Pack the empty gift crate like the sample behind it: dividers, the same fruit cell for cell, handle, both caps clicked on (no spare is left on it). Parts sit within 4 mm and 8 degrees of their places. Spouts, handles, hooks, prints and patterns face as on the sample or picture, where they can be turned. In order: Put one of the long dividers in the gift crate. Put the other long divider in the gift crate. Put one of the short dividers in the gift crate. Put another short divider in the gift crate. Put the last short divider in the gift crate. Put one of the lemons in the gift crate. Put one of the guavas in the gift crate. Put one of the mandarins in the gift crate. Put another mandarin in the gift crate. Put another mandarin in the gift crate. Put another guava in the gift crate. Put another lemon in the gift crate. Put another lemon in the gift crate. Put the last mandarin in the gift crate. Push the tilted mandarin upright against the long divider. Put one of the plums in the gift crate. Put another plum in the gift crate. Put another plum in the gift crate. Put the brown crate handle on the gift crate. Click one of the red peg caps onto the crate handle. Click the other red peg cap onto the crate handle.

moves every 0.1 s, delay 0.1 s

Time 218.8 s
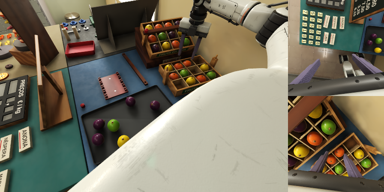C553 R555612404500600500588500453060e586542336 L405563243500600500574500568128e388508171 E458552

hold
hold
R500501500
R500501500500500500497
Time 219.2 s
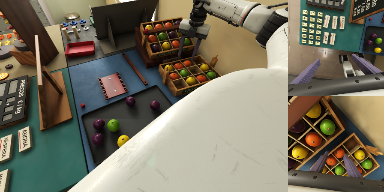C553 R555612404500600500588501453060e587542336 L405563243500600500574500568128e388508171 E458552

R500500500500500500496
hold
hold
R500500500500500500497
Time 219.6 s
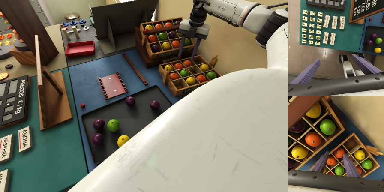C553 R555612404500600500588501453056e587542336 L405563243500600500574500568128e388508171 E458552

hold
R500500500500500500497
hold
R500500500500500500497
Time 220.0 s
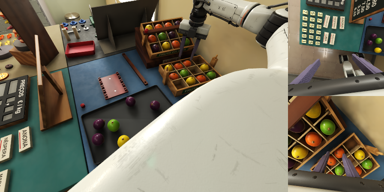C553 R555612404500600500588501453050e587542336 L405563243500600500574500568128e388508171 E458552

hold
R500500500500500500497
hold
R500500500500500500497
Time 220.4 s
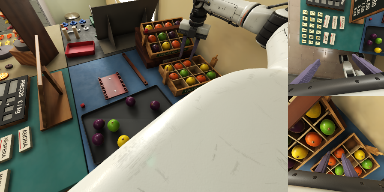C553 R555612404500600500588501453044e587542336 L405563243500600500574500568128e388508171 E458552

hold
R500500500500500500497
hold
R500500500500500500497
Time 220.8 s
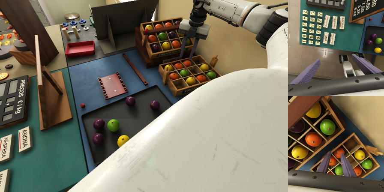C553 R555612404500600500588501453038e587542336 L405563243500600500574500568128e388508171 E458552

hold
R500500500500500500497
hold
R500500500500500500497
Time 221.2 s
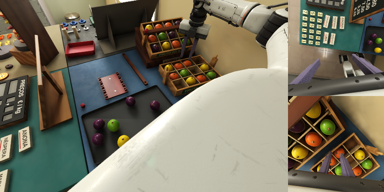C553 R555612404500600500588501453032e587542336 L405563243500600500574500568128e388508171 E458552

hold
R500500500500500500497
hold
R500500500500500500497
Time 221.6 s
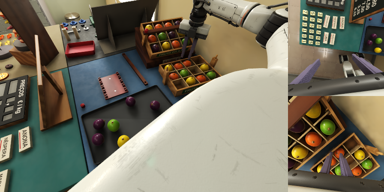C553 R555612404500600500588501453026e587542336 L405563243500600500574500568128e388508171 E458552

hold
R500500500500500500497
hold
R500501500
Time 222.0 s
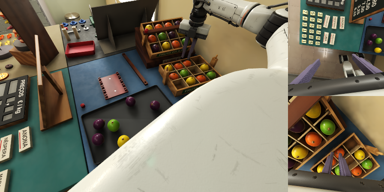C553 R555612404500600500588501453020e587542336 L405563243500600500574500568128e388508171 E458552

R500504501
R500508501500500499500
R500510501
R500509501
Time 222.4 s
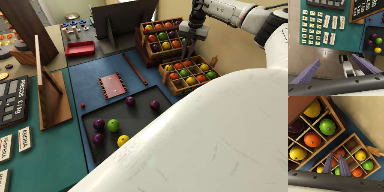C553 R555615404501600500588500453020e586543336 L405563243500600500574500568128e388508171 E458552

R500506500
R501504499
R504502497
R506501496
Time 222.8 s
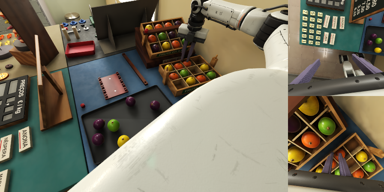C553 R556617404500600501588500453020e586543336 L405563243500600500574500568128e388508171 E458552

R507501495
R507502495
R507503495
R506503496
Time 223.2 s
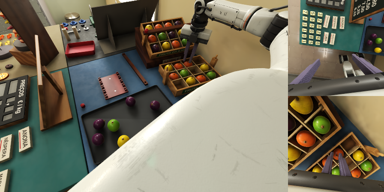C553 R559617402501600501588500453020e590542334 L405563243500600500574500568128e388509171 E458552

R505501497
R503498498
R501495499
R500493500
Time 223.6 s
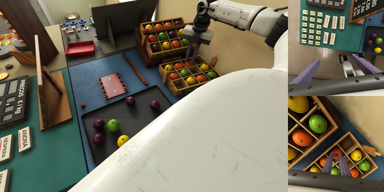C553 R560616401500600500588500453020e591542333 L405563243500600500574500568128e388508171 E458552

hold
hold
hold
R501502499500500500507
R503505498
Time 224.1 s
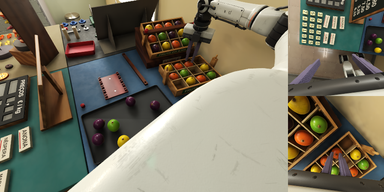C553 R560616401500600500588500453020e591542333 L405563243500600500574500568128e388508171 E458552

R503507498500500501500
R501507499
R500505500500497500500
R499503501500493500500
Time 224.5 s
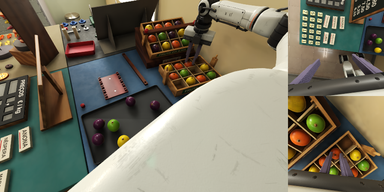C553 R561618400500600500588501453027e592542332 L405563243500600500574500568128e388508171 E458552

R500502501500488500500
R499502501500484500500
R499501501500482500500
R498501502500481500500
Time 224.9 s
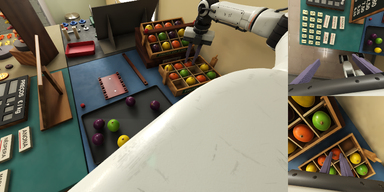C553 R561618401500600501596500472027e591542333 L405563243500600500574500568128e388509171 E458552

R498502502500481500500
R497501502500481500500
R497501501500481500500
R498501501500481500500
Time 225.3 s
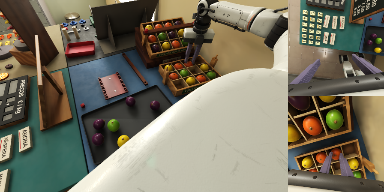C553 R561618402500600500600500500027e591542333 L405563243500600500574500568128e388509171 E458552

R499499500500481500500
R499496500500482501500
R499492500500486501500
R500490500500490500500
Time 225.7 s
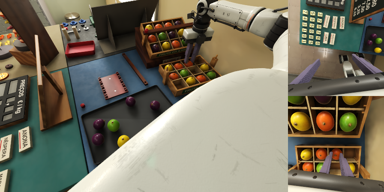C553 R560617402500600500596500528027e591542333 L405563243500600500574500568128e388508171 E458552

R500493500
hold
hold
R503505500499500500510
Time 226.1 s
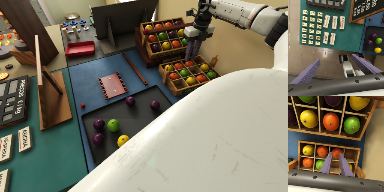C553 R560615402500600501594500534027e591542333 L405563243500600500574500568128e388508171 E458552

R505509499
R504510499
R502507500
R500504500
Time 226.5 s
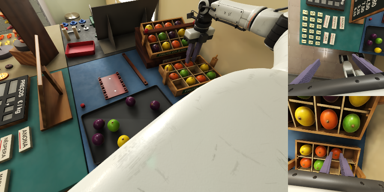C553 R562618401500600500594500534036e591542333 L405563243500600500574500568128e388508171 E458552

R498503500
R497501499
R496500499
R496500499
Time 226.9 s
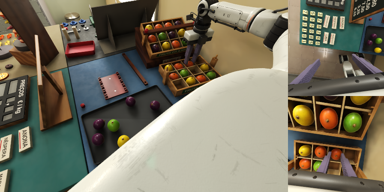C553 R561619401500600500594500534037e591543333 L405563243500600500574500568128e388508171 E458552

R496500499
R498498499
R499495500
R500491500
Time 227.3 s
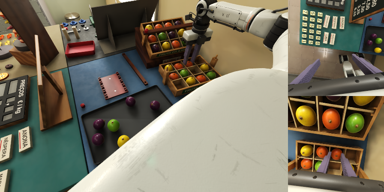C553 R560618401500600500594500534037e591543333 L405563243500600500574500568128e388508171 E458552

R501489500
R501492500
hold
hold
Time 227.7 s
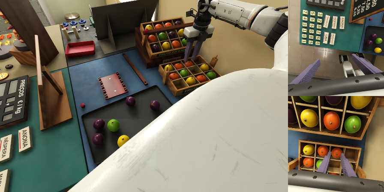C553 R560615401500600500594500534037e591542333 L405563243500600500574500568128e388508171 E458552

hold
R499495500500499500521
R498487499500498500500
R492478496499496499500
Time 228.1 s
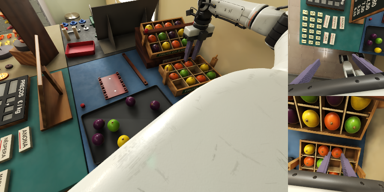C553 R559612401500600500594500535049e591541333 L405563243500600500574500568128e388508171 E458552

R483472491498494499500
R470475486497492499500e491496507
R461484482496490498500e486497509
R456493479496489498500
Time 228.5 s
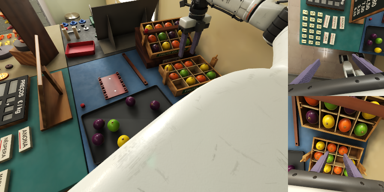C553 R547602395502600496589500546058e587540335 L405563243500600500574500568128e388508171 E458552

R455500478496490498500
R455503477497490498500
R456504476497490498500
R458505474497490498500
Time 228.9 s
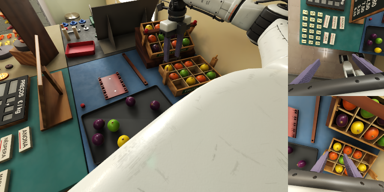C553 R527602384507599492580499560058e579542340 L405563243500600500574500568128e388508171 E458552

R459505472497490498500
R461504469496490498500
R463504467496489498500
R465505465497489498500
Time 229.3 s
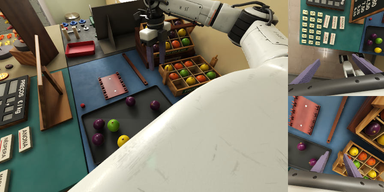C553 R510604370512599489569500572058e568545343 L405563243500600500574500568128e388508171 E458552

R466505463498490498500e478503505
R468504462498490498500e475502505
R469504461497490498500e472499505
R470506461497490497500e470497504
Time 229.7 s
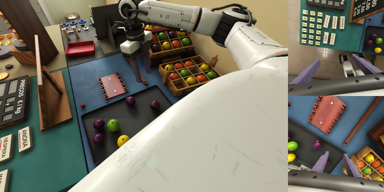C553 R496606353518598488557500582058e557545345 L405563243500600500574500568128e388508171 E458552

R472509462498490497500
R476515467498493498500
R481520474498495499500
R489518486
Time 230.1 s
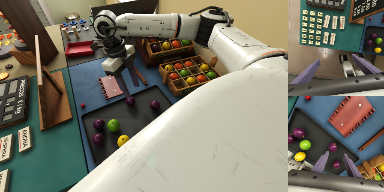C553 R485613339523597488547500588058e544548345 L405563243500600500574500568128e388508171 E458552

R496514495
R499508499
hold
hold
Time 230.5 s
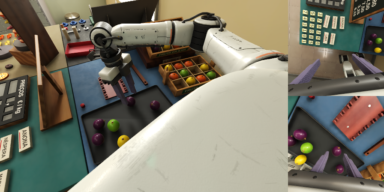C553 R484617337523597488546500589058e543550345 L405563243500600500574500568128e388508171 E458552

hold
R501501501498505497500
R501502501496510493500
R500503501495512492500e486498499
R500503500494513492500e485493500
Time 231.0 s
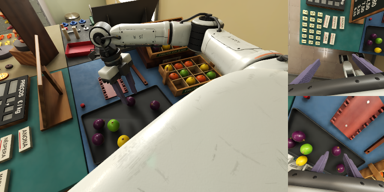C553 R484617337528594481555500584058e539550344 L405563243500600500574500568128e388508171 E458552

R500502500493514492500e484492500
R500503500493513492500
R500507500495509494500e488500498
R500513499498505497500e494504498
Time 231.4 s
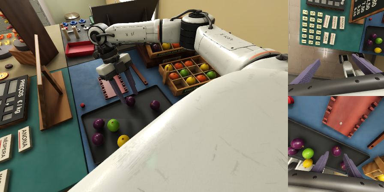C553 R484618338534588466570500571058e533548344 L405563243500600500574500568128e388508171 E458552

R500514500e499507498
R500513500500501500500e500506498
R500507500
R500503500
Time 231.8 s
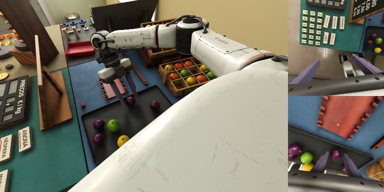C553 R484625337534587464573500568058e532551343 L405564243500600500574500568128e388509171 E458552

hold
hold
R500499500500500500484
hold
hold
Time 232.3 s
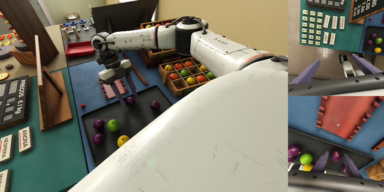C553 R484625337534587464573500568058e532551343 L405564243500600500574500568128e388509171 E458552

hold
hold
hold
hold
R500495500
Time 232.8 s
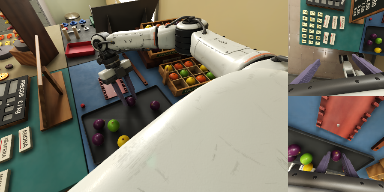C553 R484625337534587464573500568043e532551343 L405564243500600500574500568128e388509171 E458552

R500491500501499501500
R500491500504497504500
R501493500507495507500
R502495500509493510500
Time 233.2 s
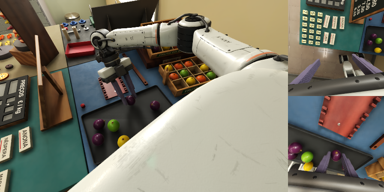C553 R484622337531590469571500571043e537548344 L405564243500600500574500568128e388509171 E458552

R502497499510492511500
R501498499510492512500
R501498499510492513500
R502498499510492513500
